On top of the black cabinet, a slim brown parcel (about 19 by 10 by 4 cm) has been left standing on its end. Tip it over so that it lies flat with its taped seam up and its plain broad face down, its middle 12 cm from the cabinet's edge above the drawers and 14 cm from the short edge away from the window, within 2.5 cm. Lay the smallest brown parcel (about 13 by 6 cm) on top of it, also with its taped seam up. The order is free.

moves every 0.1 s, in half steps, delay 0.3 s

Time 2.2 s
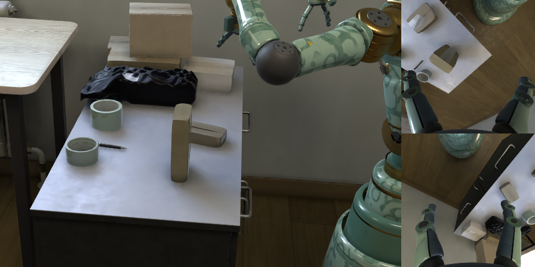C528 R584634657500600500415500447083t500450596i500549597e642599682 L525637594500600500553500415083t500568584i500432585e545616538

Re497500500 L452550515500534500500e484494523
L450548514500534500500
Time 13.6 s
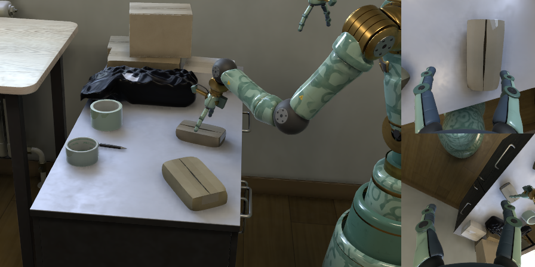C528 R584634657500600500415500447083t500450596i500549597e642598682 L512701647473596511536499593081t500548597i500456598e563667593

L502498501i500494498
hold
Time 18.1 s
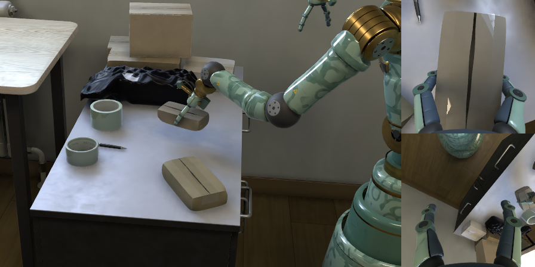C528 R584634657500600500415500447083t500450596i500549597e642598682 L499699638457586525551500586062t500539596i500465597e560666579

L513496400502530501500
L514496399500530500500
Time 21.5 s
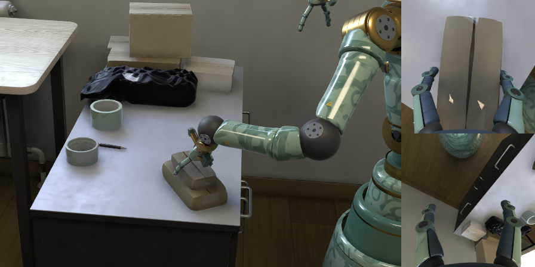C528 R584634657500600500415500447083t500450596i500549597e642598682 L506702584477587545589500545081t500546597i500455597e571654533

L544432499
L537452499
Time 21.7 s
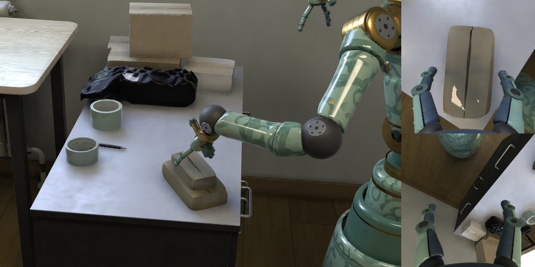C528 R584634657500600500415500447083t500450596i500549597e642598682 L507694584477587545589500545083t500548596i500452597e572651530

L523470500
hold
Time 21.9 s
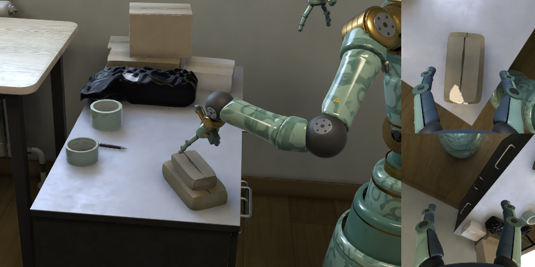C528 R584634657500600500415500447083t500450596i500549597e642598682 L513684584477587545589500545083t500549596i500451597e574649527

L504496498
L503498500
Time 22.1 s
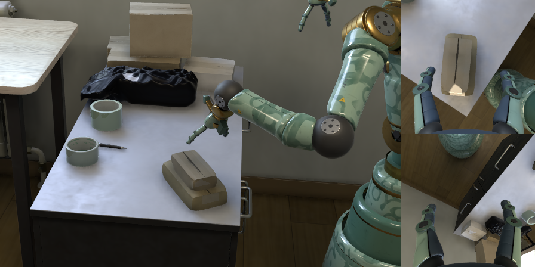C528 R584634657500600500415500447083t500450596i500549597e642598682 L516680584477587545589500545083t500549596i500451597e576649526

hold
hold
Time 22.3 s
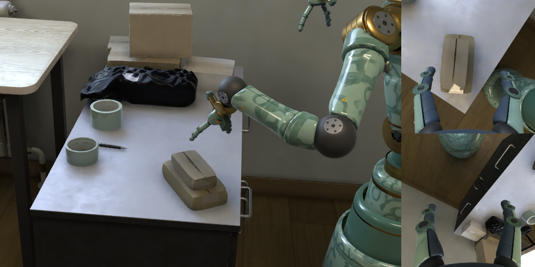C528 R584634657500600500415500447083t500450596i500549597e642598682 L516680584477587545589500545083t500549596i500451597e576649526

hold
hold
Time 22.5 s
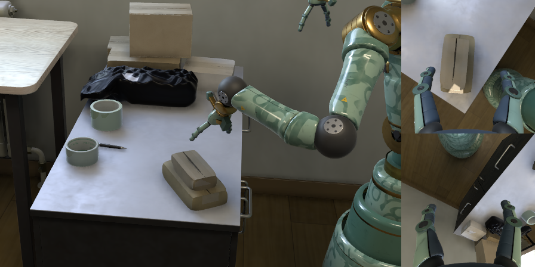C528 R584634657500600500415500447083t500450596i500549597e642598682 L516680584477587545589500545083t500549596i500451597e576649526

hold
hold
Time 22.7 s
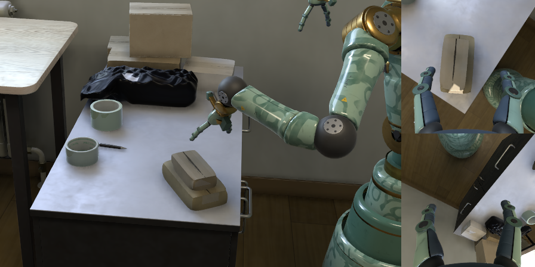C528 R584634657500600500415500447083t500450596i500549597e642598682 L516680584477587545589500545083t500549596i500451597e576649526

hold
hold
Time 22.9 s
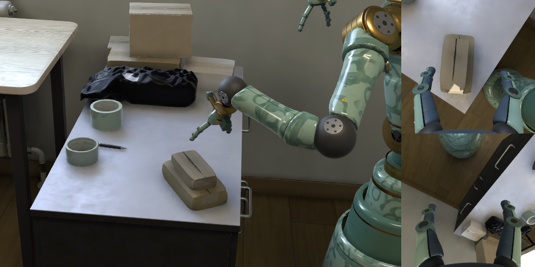C528 R584634657500600500415500447083t500450596i500549597e642598682 L516680584477587545589500545083t500549596i500451597e576649526

hold
hold
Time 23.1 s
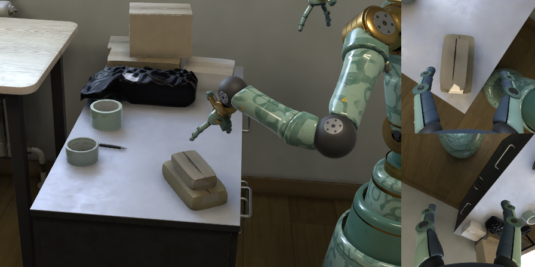C528 R584634657500600500415500447083t500450596i500549597e642598682 L516680584477587545589500545083t500549596i500451597e576649526

done
